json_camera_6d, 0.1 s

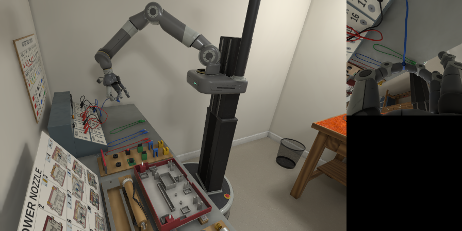R -375 -106 1215, 19 92 34, 29 -39 88, 4, tips 0 -16 158, 30 94 176, 0 11 160, -30 94 177. Base. Camera 609, 6 -90 -43
{"arm": {"position": [-0.375, -0.106, 1.215], "rotation": [-0.938, 0.065, 0.339, 0.289, -0.387, 0.875], "gripper": 0.004, "thumb": [0.000, -0.016, 0.158], "index": [0.030, 0.094, 0.176], "middle": [0.000, 0.011, 0.160], "ring": [-0.030, 0.094, 0.177]}, "base": [0.000, 0.000, 0.000]}

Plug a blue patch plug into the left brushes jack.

{"arm": {"position": [-0.388, -0.102, 1.208], "rotation": [-0.952, -0.086, 0.292, 0.303, -0.361, 0.882], "gripper": 0.000, "thumb": [0.000, -0.003, 0.150], "index": [0.030, 0.094, 0.176], "middle": [0.000, -0.009, 0.147], "ring": [-0.030, 0.094, 0.177]}, "base": [0.000, 0.000, 0.000]}
